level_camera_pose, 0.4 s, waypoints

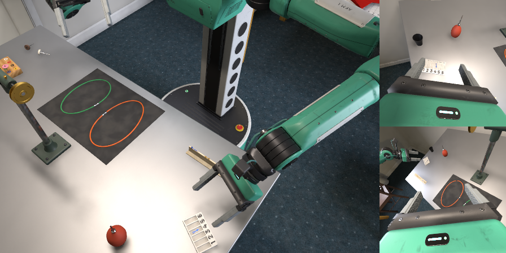R -267 450 668, 25 64 -73, -97 19 -16, 110. L 51 649 261, -69 64 -34, -44 0 90, 88. Camera 757, 1 80 60, 100 -1 0
R433612417525564427403519484110 L513662315431564466456500590088

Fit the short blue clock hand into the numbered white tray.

done
